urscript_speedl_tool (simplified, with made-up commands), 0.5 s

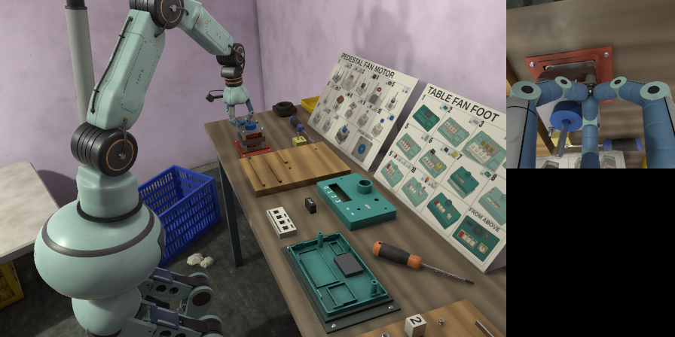R -102 549 1272, 0 100 0, 36 0 93, 6, tips 0 -12 133, 10 6 133, -8 4 133. Base. Camera 633, -5 50 87, 100 9 0

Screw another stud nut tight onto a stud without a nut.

speedl(in_tool([-0.001, 0.000, 0.001, 0.00, 0.00, -1.38]), a=5)
rq_move(237)
set_thumb([0.000, -0.005, 0.003])
set_index([0.004, 0.004, 0.003])
set_middle([-0.006, 0.004, 0.003])
set_base([0.000, 0.000, 0.000])
